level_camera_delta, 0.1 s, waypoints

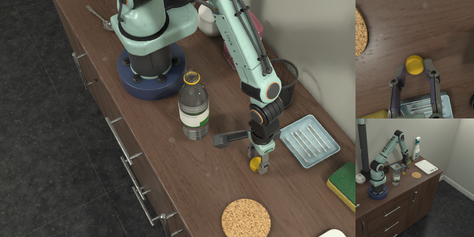R 109 885 446, 0 100 0, -44 0 90, 30. Camera 1714, -6 84 53, 100 7 0

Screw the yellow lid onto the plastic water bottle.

R498469501500483500470
